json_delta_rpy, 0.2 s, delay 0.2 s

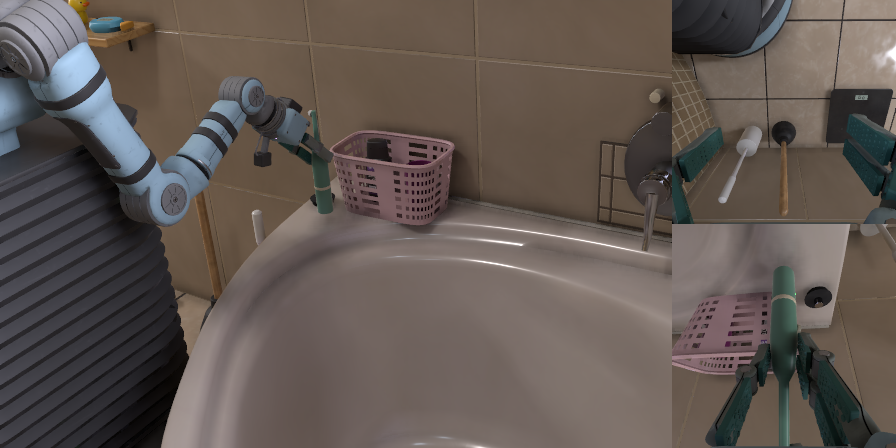R 533 -247 148, 70 -6 -71, 9 100 0, 28. L 356 212 63, 0 0 -100, 0 100 0, 120. Camera -612 -1190 740, 70 56 -45, 58 -81 -10

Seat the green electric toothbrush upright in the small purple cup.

{"right": {"position": {"x": 0.2, "y": -0.3, "z": 45.2}, "grip": 0.00}}
